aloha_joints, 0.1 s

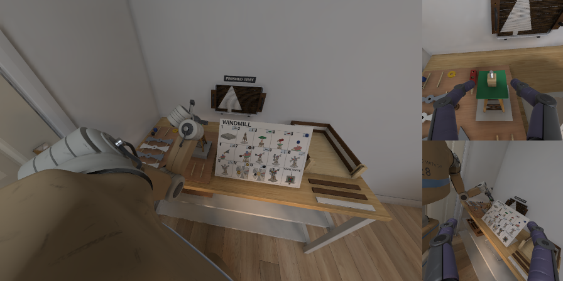R joints 41 58 -15 86 -81 54 106, 382 -260 367, 5 100 -7, 95 -3 30, 126, tips 0 -74 146, 0 74 147. L joints 20 13 19 116 65 -83 39, 437 573 221, 64 46 -62, 58 -82 0, 66, tips 0 41 146, 0 -41 147. Torso joints 517. Base. Head 48 41. Camera 76 62 634, 50 56 -66, 74 -67 0
[0.341, 0.232, 0.328, 2.016, 1.126, -1.442, 0.675, 0.52, 0.000, 0.041, 0.146, 0.000, -0.041, 0.147, 0.714, 1.007, -0.257, 1.505, -1.414, 0.936, 1.847, 1.00, 0.000, -0.074, 0.146, 0.000, 0.074, 0.147, 0.517, 0.000, 0.000, 0.000, 0.837, 0.715]

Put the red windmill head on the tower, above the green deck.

[0.278, 0.350, 0.222, 2.058, 1.197, -1.504, 0.774, 0.50, 0.000, 0.039, 0.146, 0.000, -0.038, 0.147, 0.712, 1.007, -0.254, 1.508, -1.413, 0.935, 1.849, 1.00, 0.000, -0.074, 0.146, 0.000, 0.074, 0.147, 0.517, 0.000, 0.000, 0.000, 0.836, 0.715]
